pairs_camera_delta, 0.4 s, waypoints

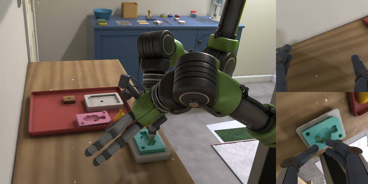R 41 104 838, 1 79 61, 8 -61 79, 14, tips 0 -16 146, 12 15 147, -12 15 147. L -70 101 624, -78 60 19, 9 -19 98, 126, tips 0 75 145, 12 -74 147, -12 -74 147. Base. Camera 532, 6 -90 -43

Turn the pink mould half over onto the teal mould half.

R: position x=-5 y=-3 z=+0 rotation rx=+0.7 ry=-2.2 rz=+0.0 grip=+10 thumb thumb_x=+0 thumb_y=-8 thumb_z=+0 index index_x=+0 index_y=+7 index_z=+0 middle middle_x=+0 middle_y=+8 middle_z=+0 | L: position x=+0 y=+0 z=+0 | base forward=+0 left=+0 turn_left=+0.0
